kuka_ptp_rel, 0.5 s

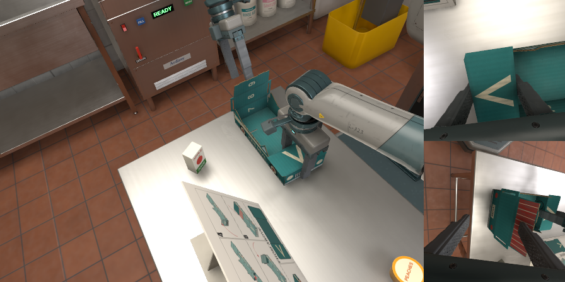R joints 77 59 -70 105 -74 80 -134, 581 -257 124, 1 48 -88, 2 88 48, 96. L joints 89 18 -97 97 88 -82 78, 589 19 22, 0 -1 -100, -2 -100 1, 71. Torso joints 643. Camera 895 317 692, -18 -58 -80, -88 46 -14

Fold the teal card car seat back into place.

R: PTP_REL {A1 0.43, A2 -7.95, A3 -4.27, A4 2.65, A5 -8.64, A6 -0.39, A7 10.30}
R: GRIP(96.0)
L: PTP_REL {A1 0.05, A2 -0.04, A3 0.02, A4 0.03, A5 0.03, A6 -0.05, A7 0.06}
L: GRIP(65.8)
